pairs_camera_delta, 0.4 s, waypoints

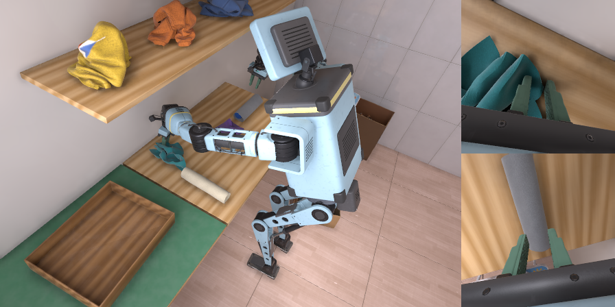R 134 -395 1821, -22 65 73, -83 -51 21, 30. L -338 -62 1646, -26 66 70, 34 -62 71, 21. Base. Camera 1149, 10 -71 -69

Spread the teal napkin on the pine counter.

R: position x=+0 y=+0 z=+0 rotation rx=-0.4 ry=+0.1 rz=-0.1 | L: position x=-1 y=+4 z=-1 rotation rx=+0.2 ry=-0.2 rz=+0.2 grip=-9 | base forward=+0 left=+0 turn_left=+0.0
